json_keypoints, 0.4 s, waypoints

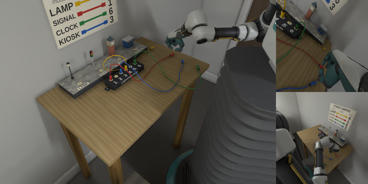R 304 -406 73, -9 -11 -99, 79 -61 0, 6, tips 17 32 106, 18 62 108, 6 43 74, -10 40 66, -21 39 60. Base. Camera 362 514 633, 11 -72 -69, -99 -14 -1
{"arm": {"points": [314.3, -393.4, 191.5, 293.7, -398.5, 72.7, 314.0, -414.3, 72.6], "thumb": [17.4, 32.0, 106.3], "index": [17.9, 62.3, 108.4], "middle": [6.4, 43.3, 74.2], "ring": [-9.8, 39.9, 65.9], "little": [-21.5, 38.7, 59.6]}, "base": [0.0, 0.0, 0.000]}

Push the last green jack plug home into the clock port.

{"arm": {"points": [251.4, -337.1, 172.1, 231.4, -378.7, 60.6, 256.0, -386.2, 61.9], "thumb": [17.3, 31.8, 106.5], "index": [17.8, 63.0, 107.8], "middle": [6.4, 43.5, 73.5], "ring": [-9.9, 40.2, 65.4], "little": [-21.1, 39.2, 59.3]}, "base": [0.0, 0.2, 0.000]}
